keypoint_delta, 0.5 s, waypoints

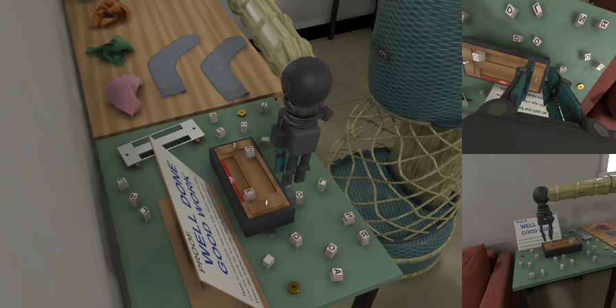R 109 668 625, -5 100 3, 31 5 -95, 26. Camera 822, -2 70 71, 100 2 0

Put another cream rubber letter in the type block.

R558523509498502419550486465
